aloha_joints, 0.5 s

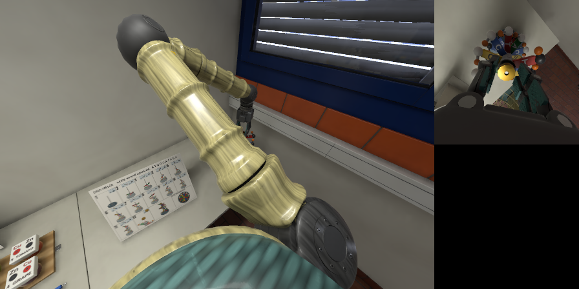R joints 119 -6 -64 115 70 -59 152, 520 -625 308, 1 0 -100, -93 -36 0, 40. Torso joints 783. Base. Head -42 43. Camera 112 -56 837, 54 -49 -68, -67 -74 0
[2.085, -0.096, -1.118, 1.999, 1.215, -1.034, 2.656, 0.36, 0.783, 0.000, 0.000, 0.000, -0.733, 0.750]

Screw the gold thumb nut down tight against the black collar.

[2.101, -0.089, -1.099, 2.003, 1.203, -1.012, 2.541, 0.37, 0.783, 0.000, 0.000, 0.000, -0.732, 0.750]
